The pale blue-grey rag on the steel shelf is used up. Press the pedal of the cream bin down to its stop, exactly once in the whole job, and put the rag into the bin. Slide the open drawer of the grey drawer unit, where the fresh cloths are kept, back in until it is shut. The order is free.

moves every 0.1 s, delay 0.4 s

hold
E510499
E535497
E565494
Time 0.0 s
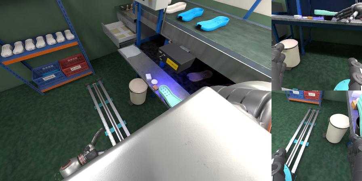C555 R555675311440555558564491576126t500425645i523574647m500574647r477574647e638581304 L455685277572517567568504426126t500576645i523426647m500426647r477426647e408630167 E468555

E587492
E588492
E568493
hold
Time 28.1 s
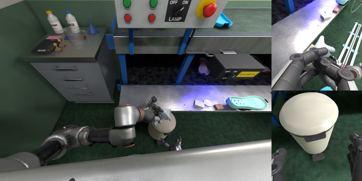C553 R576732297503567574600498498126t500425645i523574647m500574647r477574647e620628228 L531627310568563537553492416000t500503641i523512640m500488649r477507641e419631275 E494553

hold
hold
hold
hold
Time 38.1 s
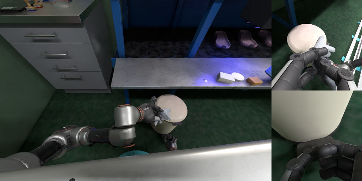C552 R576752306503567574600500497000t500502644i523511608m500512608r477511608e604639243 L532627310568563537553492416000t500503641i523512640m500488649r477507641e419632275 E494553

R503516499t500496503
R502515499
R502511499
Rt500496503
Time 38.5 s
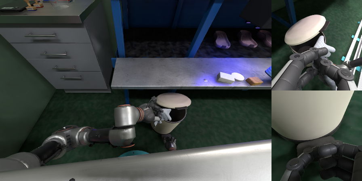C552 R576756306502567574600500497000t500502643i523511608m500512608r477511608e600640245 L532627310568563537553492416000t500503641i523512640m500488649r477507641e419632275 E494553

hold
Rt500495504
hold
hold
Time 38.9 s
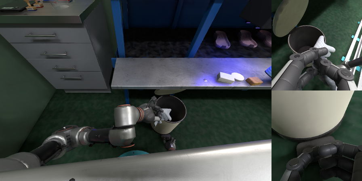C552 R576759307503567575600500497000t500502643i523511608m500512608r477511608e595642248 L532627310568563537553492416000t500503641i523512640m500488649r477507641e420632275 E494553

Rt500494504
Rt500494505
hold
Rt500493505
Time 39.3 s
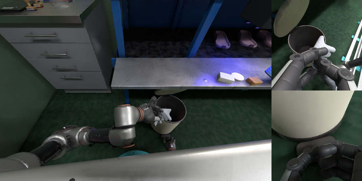C552 R576759307503567575600500497000t500502644i523511608m500512608r477511608e596642248 L532627310568563537553492416000t500503641i523512640m500488649r477507641e419632275 E494553

hold
Rt500492505
hold
Rt500491505
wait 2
Rt500491506
Rt500490506
hold
R502508499
hold
Rt500489505
hold
L508504504502500499500
L520511509505499497500
L531516514507497497500
Rt500489506 L539516519507495497500e533508494
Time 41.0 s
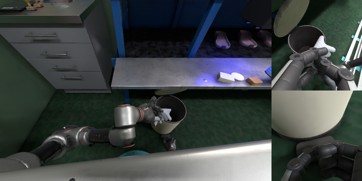C552 R576759306503566575600500496000t500501645i523511608m500512608r477511608e596642248 L532627310568563537553492416000t500503641i523512640m500488649r477507641e420632275 E494553

L538513520506494498500e535505497
L530509517503494499500
L525507515501495499500
L525509516501494500500
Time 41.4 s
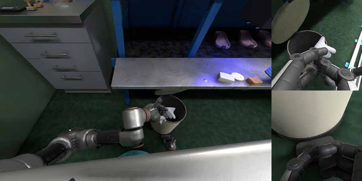C552 R576759306503566575600500496000t500500645i523511608m500512608r477511608e596642248 L542631315569558544556496417000t500503641i523512640m500488649r477507641e425634273 E494553

L526516518500494501500e528498499
L526524520499494501500e527497500
L521531519499495502500e523498499
Rt500490505 L514535516498497503500
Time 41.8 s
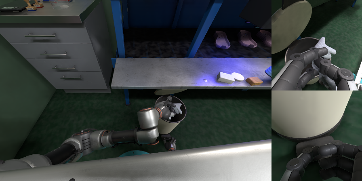C552 R576759306503566575600500496000t500500645i523511608m500512608r477511608e596641247 L556635324565555553563499423000t500503641i523512640m500488649r477507641e443635271 E494553

L509536513497499503500e508497503
L505536510497500503500e503496506
L502536509497500503500e502497504
L502536509497500503500e502496506
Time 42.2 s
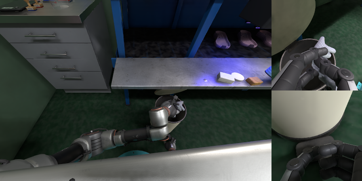C552 R576759306503566575600500496000t500500645i523511608m500512608r477511608e596641247 L564646331560557556568500427000t500503641i523512640m500488649r477507641e451634272 E494553

L502535509498500503500e503494510
L502535508497501503500e504493511
L502533508497501503500e506493510
L502531507497500503500e507491511
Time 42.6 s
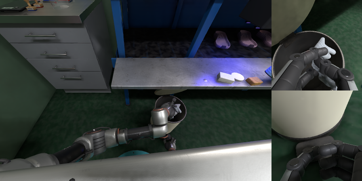C552 R576759306503566575600500496000t500500645i523511608m500512608r477511608e596642248 L566661335557562554569499427000t500503641i523512640m500488649r477507641e454633273 E494553

L501523506e505492511
hold
hold
L500501500
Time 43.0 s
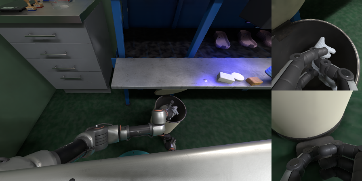C552 R576759306503566575600500496000t500500645i523511608m500512608r477511608e596642247 L567676339555566551568500427000t500503641i523512640m500488649r477507641e456630277 E494553

hold
hold
hold
Rt500490505 L501502501
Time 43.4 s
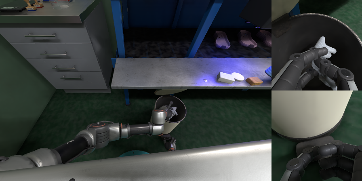C552 R576759306503566575600500496000t500500645i523511608m500512608r477511608e596642247 L567680340554567551568500427000t500503641i523512640m500488649r477507641e457628280 E494553

hold
L501502500
hold
hold
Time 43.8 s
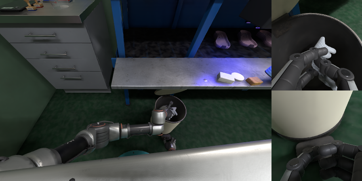C552 R576759306503566575600500496000t500500645i523511608m500512608r477511608e596642247 L567680340554567550568500427000t500503641i523512640m500488649r477507641e457628280 E494553

hold
hold
Rt500490504
hold
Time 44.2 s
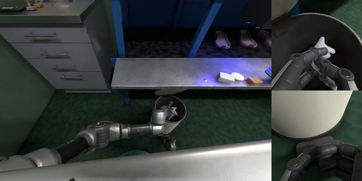C552 R576759306503566575600500496000t500500645i523511608m500512608r477511608e596642248 L567680340554567550568500427000t500503641i523512640m500488649r477507641e458628280 E494553

hold
hold
Rt500492505
hold
hold
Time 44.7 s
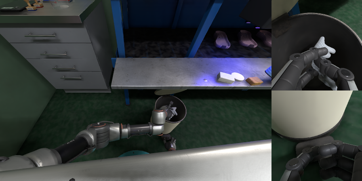C552 R576759306503566575600500496000t500500644i523511608m500512608r477511608e596642248 L567680340554567550568500427000t500503641i523512640m500488649r477507641e458628280 E494553

hold
Rt500493505
hold
hold
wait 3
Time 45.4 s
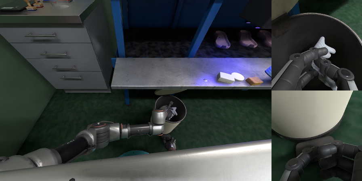C552 R576759306503567575600500497000t500500644i523511608m500512608r477511608e596642248 L567680340554567550568500427000t500503641i523512640m500488649r477507641e458628280 E494553

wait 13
L500500501i500499500m500520491
Rt500493505 L500498501t500496497i500488504m500510495r500490503
L501498500t500520503i500465507m500488498r500472506
L501498500t500536504i500453506m500472498r500459506
L501497500t500536504i500463503m500471499r500459503
Rt500492505 L500497501t500529501m500478499
L500493500i500486499
L500486499501500499500i500491499
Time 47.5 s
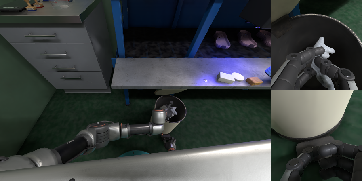C552 R576759306503567575600500497000t500501644i523511608m500512608r477511608e596642248 L567679340554567550568500427008t500510643i523493646m500484647r477492646e457628280 E494553

L501475499502500498500e492497507
Rt500491505 L501467498502500498500e491495510
L501467498502500498500e493496508
L501472499502500498500
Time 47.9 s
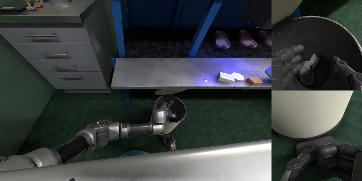C552 R576759306503567575600500497000t500501644i523511608m500512608r477511608e596642248 L567676339555567551568500427067t500542645i523461647m500458647r477458647e456628281 E494553

L501484500
hold
hold
hold
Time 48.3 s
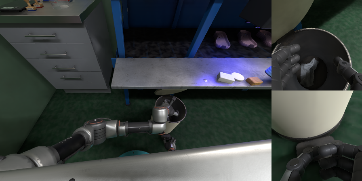C552 R576759306503566575600500497000t500501644i523511608m500512608r477511608e596642248 L567663339557563553568500427070t500544645i523457647m500457646r477457647e453627284 E494553

L488501494500501500500t500506500i500494500m500495500r500494499
L475500486500503499500t500511500i500489500m500489500r500489499e469506498
L466500481500503499500t500514500i500486500m500486500r500486500e459507496
L461500479500503500500e455507494
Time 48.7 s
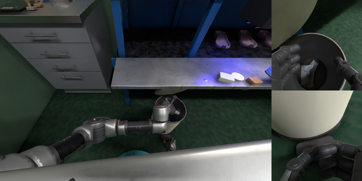C552 R576759306503567575600500496000t500501644i523511608m500512608r477511608e596642248 L567659338557562553568500427070t500545645i523457647m500457646r477457647e453626284 E494553

L459500477500504500500r500494500e453505491
R501507499t500491505 L459500476500504499500e452503489
R501501499 L459500477500504499500e453501488
R501495499 L460500478500504500500i500499500e455499487
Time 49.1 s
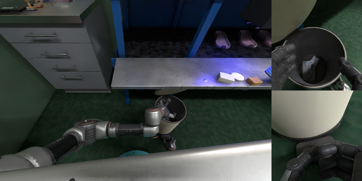C552 R576759306503566575600500496000t500501644i523511608m500512608r477511608e596642248 L553658330560561551565500424095t500556645i523444647m500444647r477444647e436629282 E494553

R500489500t500492504 L467500481500503500500e463497488
R500484501t500494503 L476500485500502500500e473496490
R501484500t500498501 L487500492
R500483498t500501500
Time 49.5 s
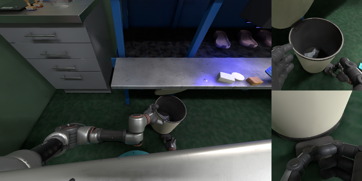C553 R576758305503568574600500496000t500496647i523511608m500512608r477511608e598641245 L535657319563561548561500421099t500559645i523443647m500442647r477442647e416630276 E494553

R499480493t500502499
R499476488t500505497
R499473479t500507496
R499471472
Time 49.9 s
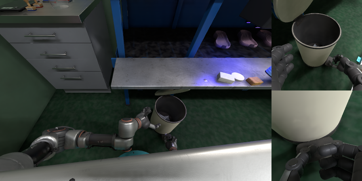C553 R576752306503568573600500496002t500492650i523511608m500512608r477511608e604638242 L529657315564561547559500419099t500559645i523442647m500442647r477442647e409629273 E494553

R498471468
R498472468
R498475471
R499480476
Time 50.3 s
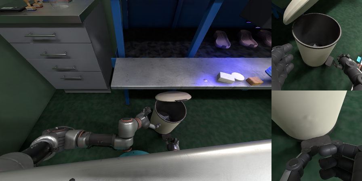C553 R576741298503568573600500496000t500497647i523511608m500512608r477511608e613633233 L529658315564561547559500419099t500559645i523442647m500442647r477442647e408629273 E494553

R499489486
hold
hold
hold
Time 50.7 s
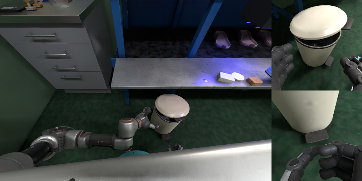C553 R575729285503568573600500496000t500499646i523511608m500512608r477511608e621626223 L529658315564561547559500419099t500559645i523442647m500442647r477442647e408629273 E494553

R500500500
hold
L499500500
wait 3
Rt500497501i500501504m500500504r500501504
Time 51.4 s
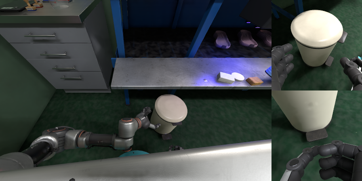C553 R575727283503568573600500496000t500499646i523511608m500512608r477511608e623624221 L529658315564561547559500419099t500559645i523442647m500442647r477442647e408629273 E494553

Rt500479506i500509521m500509521r500509521
Rt500456508i500533537m500533537r500533537
Rt500441502i500550533m500549533r500550533
Rt500445496i500552516m500551516r500552516
Rt500462492i500533502m500533502r500533502
Rt500477492
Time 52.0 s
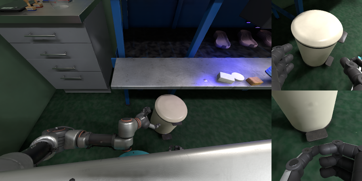C553 R575727283503568573600500496008t500490649i523516622m500516622r477516622e623624221 L528658315564561547559500419099t500559645i523442647m500442647r477442647e408629273 E494553

Ri500505499r500505499
hold
Rt500497499m500501500
hold
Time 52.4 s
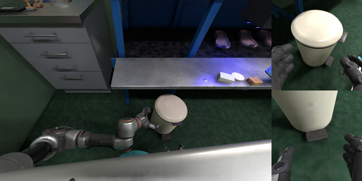C553 R575727283503568574600500496120t500432649i523571647m500571647r477571647e623624221 L528658315564561547559500419099t500559645i523442647m500442647r477442647e408629273 E494553

hold
hold
hold
hold
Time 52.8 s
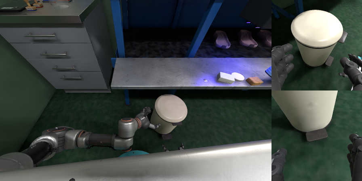C553 R575727283503568574600500496126t500425645i523574647m500573647r477574647e623624221 L528658315564561547559500419099t500559645i523442647m500442647r477442647e408629273 E494553

hold
hold
hold
hold
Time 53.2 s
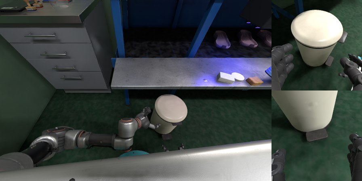C553 R575727283503568573600500496126t500424645i523574647m500574647r477574647e623624221 L528658315564561547559500419099t500559645i523442647m500442647r477442647e408629273 E494553

hold
hold
hold
hold
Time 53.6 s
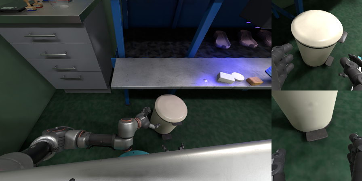C553 R575727283503568573600500496126t500424645i523574647m500574647r477574647e623624221 L528658315564561547559500419099t500559645i523442647m500442647r477442647e408629273 E494553

done
